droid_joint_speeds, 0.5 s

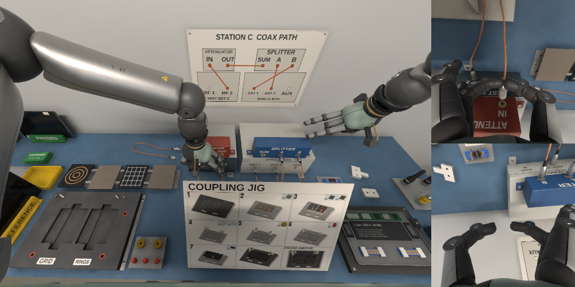R joints 133 70 -127 113 -72 0 41, 547 -409 237, 38 0 -93, 2 100 0, 22, tips 0 -20 129, 23 99 133, 0 19 131, -23 103 129. L joints 113 16 -120 111 -61 9 89, 478 56 121, 6 0 -100, 6 100 0, 0, tips 0 10 129, 23 -77 145, 0 -6 131, -23 -77 146. Torso joints 725. Base. Head 0 49. Camera 132 -2 649, 66 0 -75, 0 -100 0

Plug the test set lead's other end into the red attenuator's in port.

[0.00, 0.00, 0.00, 0.00, 0.00, 0.00, 0.00, 0.83, 0.000, 0.000, 0.000, 0.000, 0.000, 0.000, 0.000, 0.000, 0.000, 0.000, 0.000, 0.000, -0.02, -0.02, -0.02, -0.19, -0.01, 0.14, -0.15, 1.00, 0.000, 0.000, 0.000, 0.000, 0.000, 0.000, 0.000, 0.000, 0.000, 0.000, 0.000, 0.000, 0.000, 0.000, 0.000, 0.000, 0.00, 0.00]
